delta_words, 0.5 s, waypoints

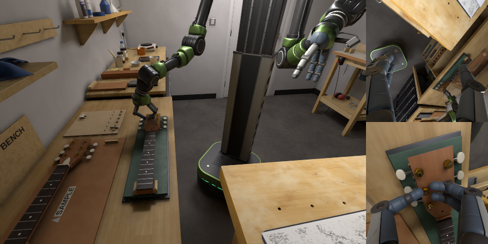R -191 504 785, 16 99 -1, 98 -16 -7, 12, tips 0 -15 130, 12 14 130, -12 14 131. L 397 208 573, -24 96 -17, -78 -29 -56, 126, tips 0 75 145, 12 -74 147, -12 -74 147. Base. Camera 557, -1 56 83, 100 2 0

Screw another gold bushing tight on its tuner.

R left 7 down 1 tipnear 1 ccw 43 tipleft 1 close 11t500506500i500496500m500495500 L right 0 tipaway 0
